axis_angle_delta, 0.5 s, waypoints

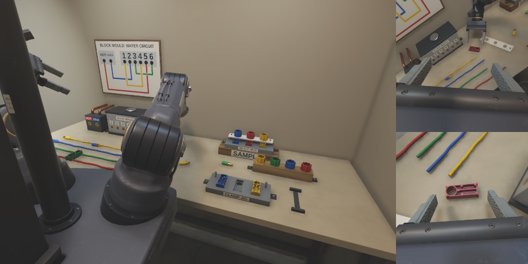R 570 49 47, -36 64 -67, 87 49 0, 92. L 313 240 368, 74 -37 -56, -63 -69 -37, 110. Base. Camera -327 -375 491, 91 17 -38, 19 -98 2

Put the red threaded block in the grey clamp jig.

right position: -1.2 2.1 -2.2
left position: 0.0 0.0 0.0
base: 0.0 0.0 0.0
